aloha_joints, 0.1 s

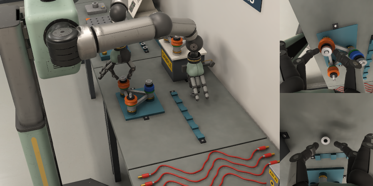R joints 92 -7 -127 52 -60 22 -116, 626 1 48, 1 0 -100, 1 -100 0, 41, tips 0 -30 145, 23 101 131, 0 29 146, -23 100 131. L joints 105 23 -118 139 -66 -7 4, 316 105 119, 1 0 -100, 95 -30 1, 37, tips 0 28 145, 23 -102 129, 0 -27 147, -23 -102 129. Torso joints 805. Base. Camera 45 -1434 1067, 18 81 -56, 96 -26 -6
[1.829, 0.400, -2.052, 2.424, -1.144, -0.130, 0.063, 0.29, 0.000, 0.028, 0.145, 0.023, -0.102, 0.129, 0.000, -0.027, 0.147, -0.023, -0.102, 0.129, 1.598, -0.119, -2.214, 0.908, -1.047, 0.391, -2.025, 0.33, 0.000, -0.030, 0.145, 0.023, 0.101, 0.131, 0.000, 0.029, 0.146, -0.023, 0.100, 0.131, 0.805, 0.000, 0.000, 0.000]

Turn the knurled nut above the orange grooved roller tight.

[1.817, 0.405, -2.036, 2.423, -1.159, -0.125, 0.535, 0.29, 0.000, 0.028, 0.145, 0.023, -0.102, 0.129, 0.000, -0.027, 0.147, -0.023, -0.102, 0.130, 1.601, -0.118, -2.212, 0.911, -1.049, 0.391, -2.024, 0.33, 0.000, -0.030, 0.145, 0.023, 0.103, 0.129, 0.000, 0.028, 0.146, -0.023, 0.104, 0.128, 0.803, 0.000, 0.000, 0.000]
